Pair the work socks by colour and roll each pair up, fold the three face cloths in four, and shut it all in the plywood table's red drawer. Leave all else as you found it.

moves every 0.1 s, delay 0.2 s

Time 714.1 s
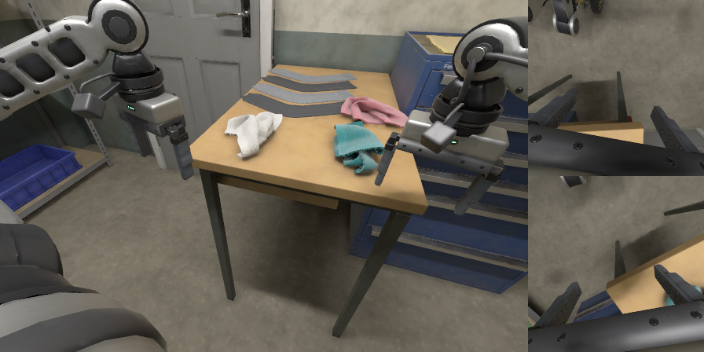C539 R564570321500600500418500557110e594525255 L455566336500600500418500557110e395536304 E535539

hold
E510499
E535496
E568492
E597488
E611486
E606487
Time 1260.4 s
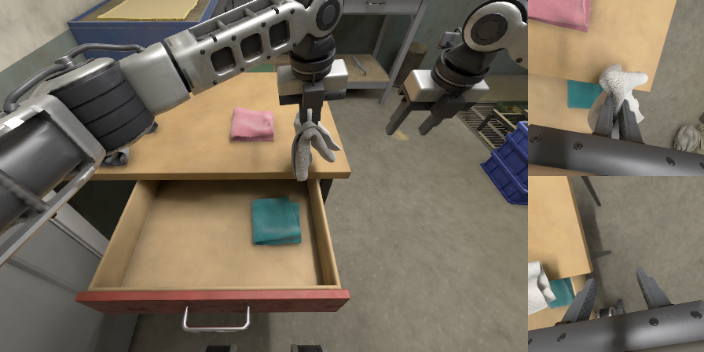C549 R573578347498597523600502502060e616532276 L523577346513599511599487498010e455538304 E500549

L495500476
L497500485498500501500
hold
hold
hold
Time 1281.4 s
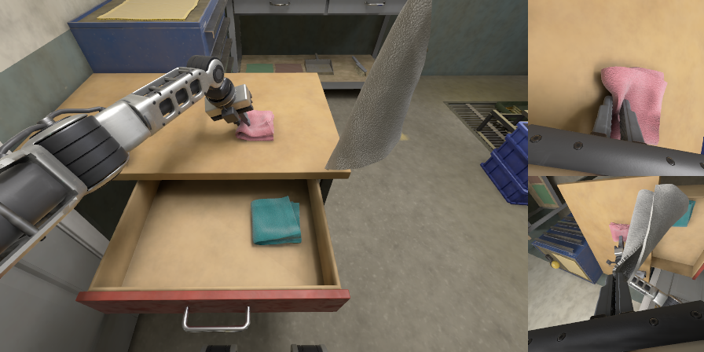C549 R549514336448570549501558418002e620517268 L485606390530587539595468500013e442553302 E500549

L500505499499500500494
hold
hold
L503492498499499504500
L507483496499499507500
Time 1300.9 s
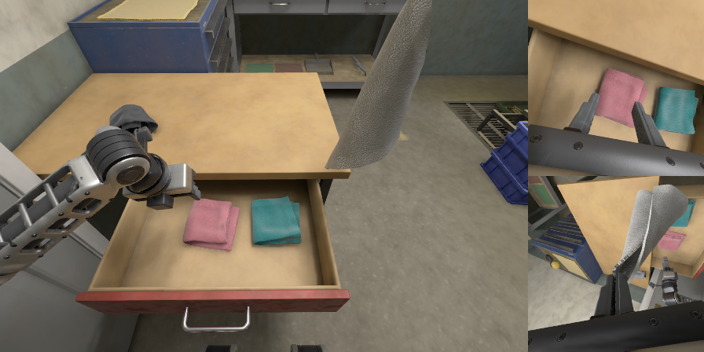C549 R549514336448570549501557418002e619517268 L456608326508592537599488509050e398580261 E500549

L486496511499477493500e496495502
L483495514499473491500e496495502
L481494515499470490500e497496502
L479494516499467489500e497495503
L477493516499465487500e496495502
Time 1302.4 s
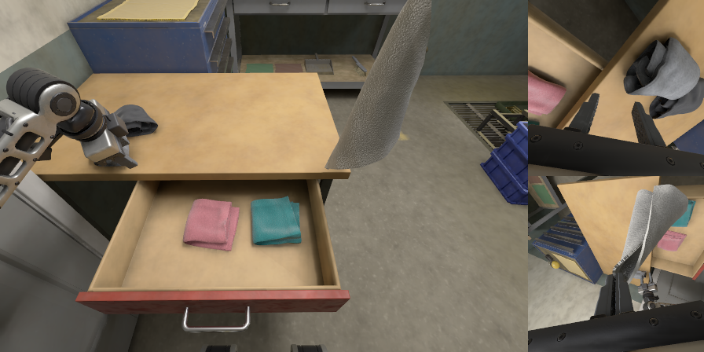C549 R549514336448570549501558418002e620517268 L420595347499591541446465577050e393573264 E500549

L478490507501467485500e497495501
L479490506501470486500e497495501
L482491505502473487500e497496500
L485493504501477489500e498497500
L487494503501481491500e498496501
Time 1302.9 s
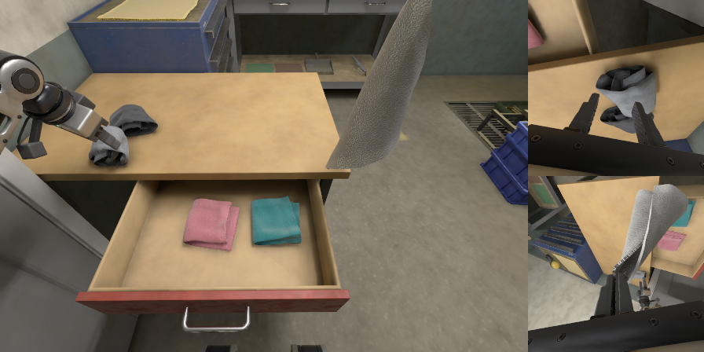C549 R549514336448570549501558418002e619516268 L409590351499591542407483533050e392570265 E500549

L490495503501485493500e498497500
L493496502501489495500
L496497501500494497500
L498499500500498499500
hold
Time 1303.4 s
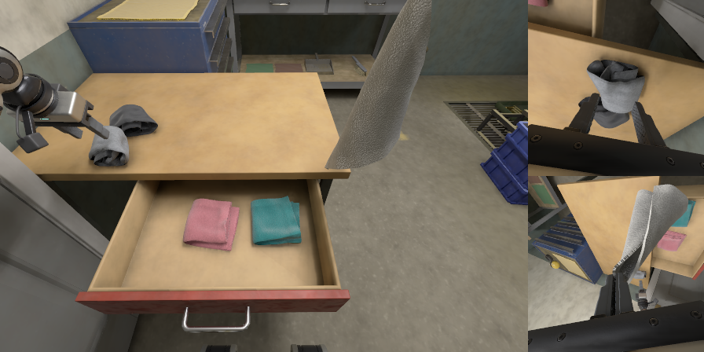C549 R549514336448570549501557418002e619517268 L402586353499590544400499499050e391568265 E500549

L500500500500500500500
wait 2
Le505506502
Le514514505
Le521519507
Le523519508
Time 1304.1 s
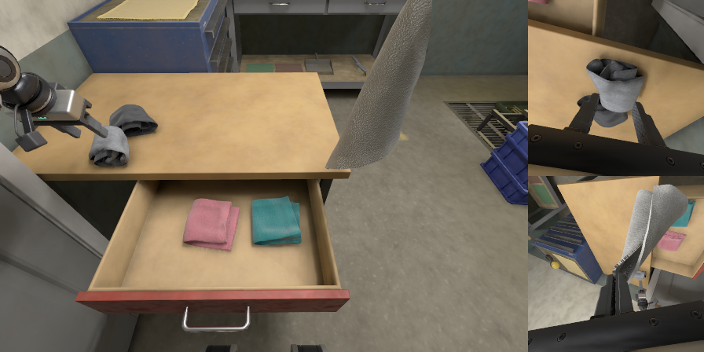C549 R549514336448570549501557418002e619516268 L402586353499590544400500498050e391569266 E500549

Le524517509
Le521513508
hold
hold
hold
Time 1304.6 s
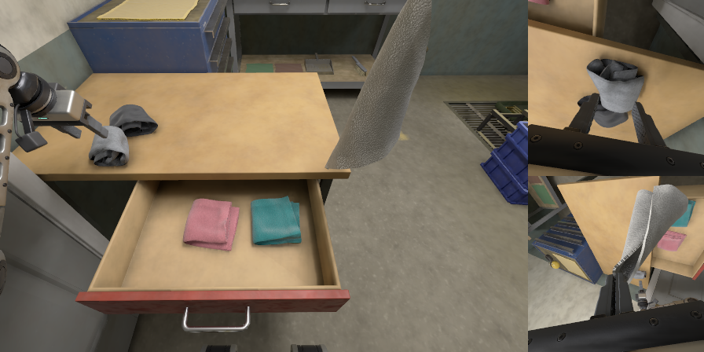C549 R549514336448570549501557418002e619517268 L402586353499590544400500498050e403578270 E500549

hold
L499505506498500500530
L498509512496500500540
L498511515496499500540
L498510513496499500520
L499507508
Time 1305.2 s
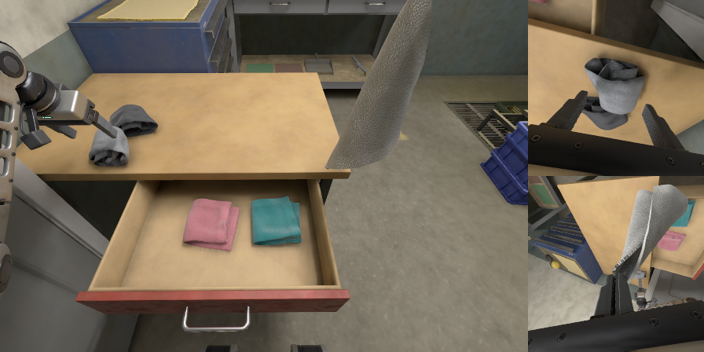C549 R549514336448570549501558418002e619517268 L402588356499591541400500498090e404577273 E500549

L499504504
L500511503499500500500
L500520505497500500500
L500524506497500500500
L500524507498500500500
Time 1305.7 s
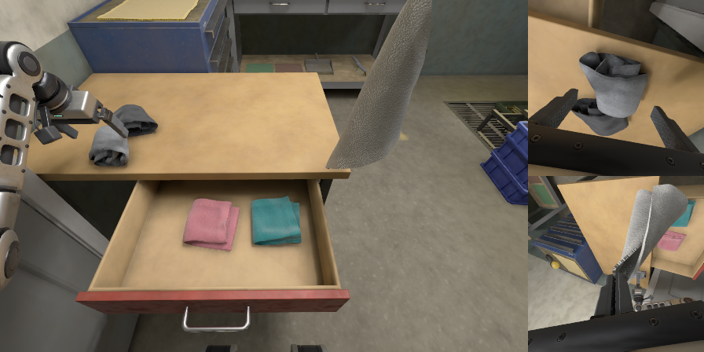C549 R549514336448570549501558418002e619517268 L401593360499593537400500497110e406575276 E500549

L500525506497500500500
L500523506497500500500
L500514504
L500505501
hold
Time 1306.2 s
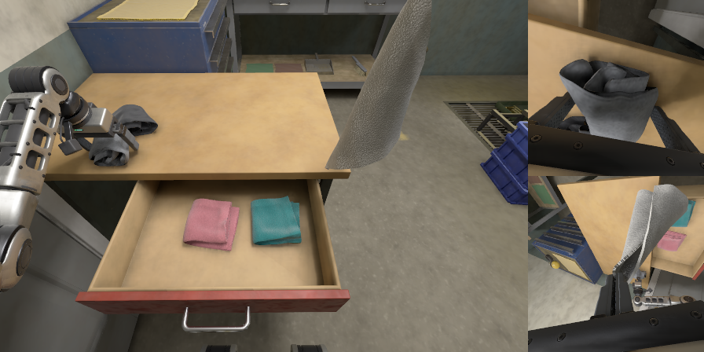C549 R549514336448570549501557418002e619517268 L401606363499595531400500497110e409576278 E500549

hold
L500500500500500500480
L500500500499501500462
hold
hold
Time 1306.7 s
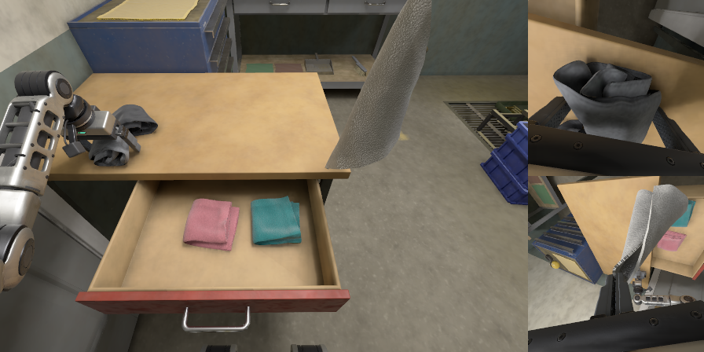C549 R549514336448570549501557418002e619517268 L401607364499595531400500497102e409576278 E500549

hold
L500499500500500500490
L500499500500500500490
L500500500500500500490
L500500500500500500490
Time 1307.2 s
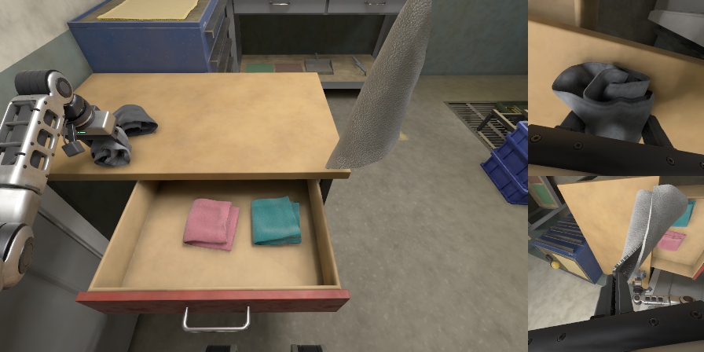C549 R549514336448570549501557418002e619517268 L401607364499595530400500498062e409576278 E500549

L500500500500500500504
hold
L500500500500500500490
L500500500500500500490
L500500500500500500493
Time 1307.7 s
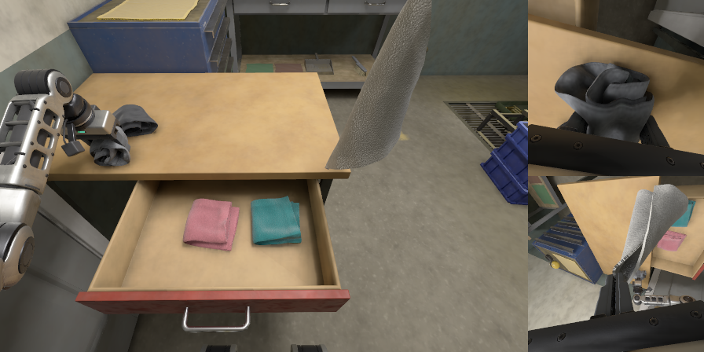C549 R549514336448570549501557418002e619517268 L401607364499595530400500498057e409576278 E500549

hold
hold
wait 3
L500501500500500499503
hold
L500500500500500500500
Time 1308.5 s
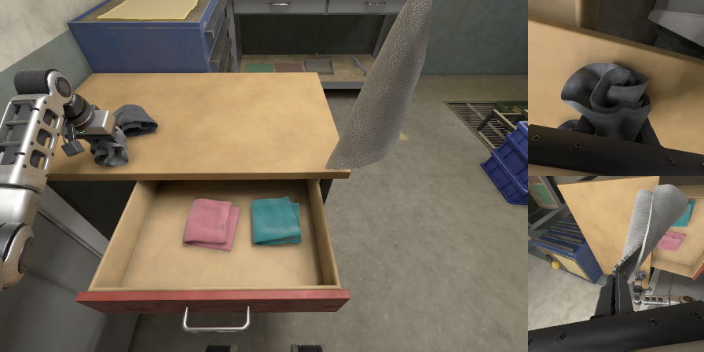C549 R549514336448570549501557418002e619517268 L401607364499595530400500498040e409576278 E500549

L500500500500500501497
hold
hold
hold
hold
